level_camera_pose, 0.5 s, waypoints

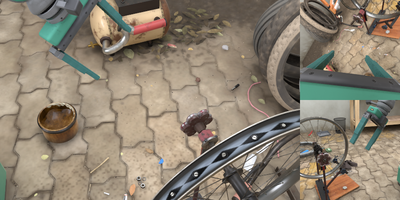R -98 529 616, 52 83 21, -55 52 -66, 128. Camera 1075, 0 76 66, 100 0 0
R476632404552583521445552434128

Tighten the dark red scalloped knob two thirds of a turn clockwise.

R515650377557582507426555462128
